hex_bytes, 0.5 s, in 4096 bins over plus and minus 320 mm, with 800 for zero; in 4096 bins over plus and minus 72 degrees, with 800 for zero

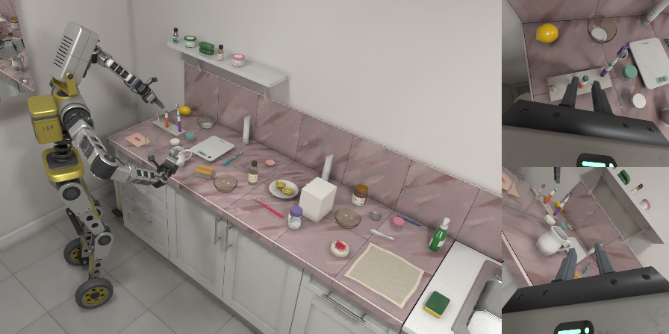R -276 1155 1716, 19 -1 98, 42 -90 -9, 34. L -429 1154 2219, 59 75 29, 44 0 -90, 26. Base. Camera 1325, 4 57 82, 100 -8 0

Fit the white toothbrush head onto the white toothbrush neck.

800800800800800800B1C7A974F8296AB7EC985C3F800800800
